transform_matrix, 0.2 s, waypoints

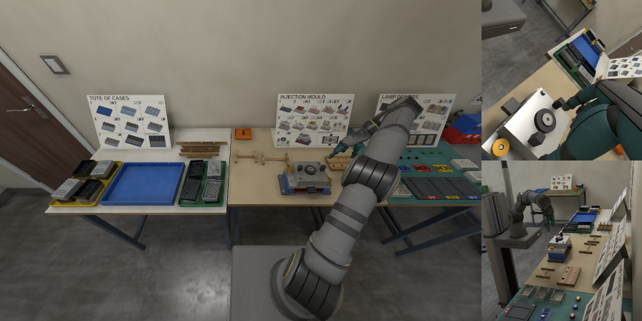R 442 -229 229, 0 0 -100, -3 100 0, 52, tips 12 -5 105, 12 83 105, 6 37 62. Base. Head 0 48. Camera 19 158 675, 67 0 -74, 0 -100 0
matrix: -1.000 -0.026 -0.002 0.442 -0.026 1.000 -0.002 -0.229 0.003 -0.002 -1.000 0.229; gripper: 0.052; thumb: 0.012 -0.005 0.105; index: 0.012 0.083 0.105; middle: 0.006 0.037 0.062
base: 0.000 0.000 0.000
head: 0.000 0.837

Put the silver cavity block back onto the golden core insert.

done
